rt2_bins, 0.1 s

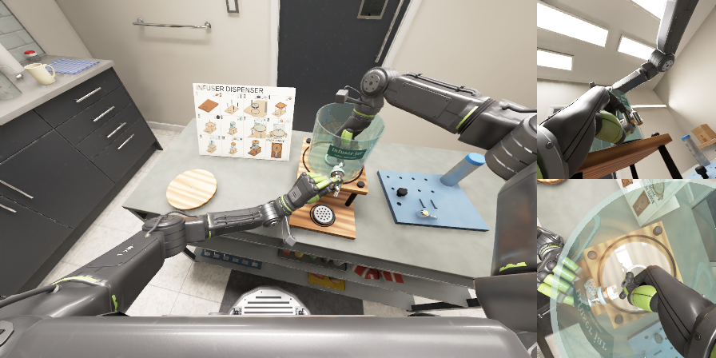R 486 -240 192, -68 -11 -73, 66 36 -67, 0, tips 37 81 90, 21 53 125, 7 44 74, -10 40 66, -21 39 60. L 414 -195 175, 33 -94 0, 1 0 -100, 5, tips 16 -34 123, 15 -63 125, 7 -46 62, -11 -43 55, -22 -41 50. Base. Head 0 52. Camera 99 -1 599, 62 0 -78, 0 -100 0

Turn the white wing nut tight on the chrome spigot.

0 125 129 129 128 128 128 255 128 128 128 128 128 128 128 128 128 128 128 128 128 128 128 128 128 128 128 128 128 255 128 128 128 128 128 128 128 128 128 128 128 128 128 128 128 128 128 128 128 128
